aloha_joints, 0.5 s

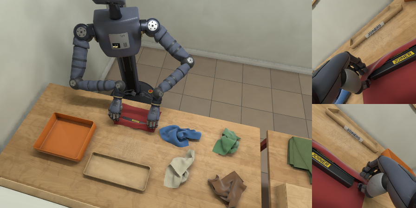R joints 46 21 -75 106 -2 -101 88, 527 -64 33, 22 -9 -97, 91 -34 24, 19, tips 15 30 124, 21 64 125, 4 64 125, -12 65 122, -28 66 109. L joints 50 45 -69 100 28 -45 46, 605 150 34, 22 -9 -97, -91 34 -24, 19, tips 15 -30 124, 21 -64 125, 4 -64 125, -12 -65 122, -28 -66 110. Torso joints 683. Base. Camera 1194 135 1219, -53 5 -85, 11 99 -1
[0.866, 0.782, -1.200, 1.745, 0.484, -0.779, 0.794, 0.20, 0.015, -0.030, 0.124, 0.021, -0.064, 0.125, 0.004, -0.064, 0.125, -0.012, -0.065, 0.122, -0.028, -0.066, 0.110, 0.798, 0.359, -1.301, 1.857, -0.032, -1.766, 1.543, 0.19, 0.015, 0.030, 0.124, 0.021, 0.064, 0.125, 0.004, 0.064, 0.125, -0.012, 0.065, 0.122, -0.028, 0.066, 0.109, 0.683, 0.000, 0.000, 0.000]

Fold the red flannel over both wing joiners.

[0.988, 0.772, -1.253, 1.724, 0.690, -0.872, 0.686, 0.53, 0.015, -0.014, 0.124, 0.021, -0.079, 0.125, 0.004, -0.080, 0.125, -0.012, -0.080, 0.122, -0.028, -0.082, 0.109, 0.838, 0.370, -1.233, 1.879, 0.130, -1.771, 1.479, 0.52, 0.015, 0.014, 0.124, 0.021, 0.080, 0.125, 0.004, 0.080, 0.125, -0.012, 0.080, 0.122, -0.028, 0.082, 0.110, 0.683, 0.000, 0.000, 0.000]
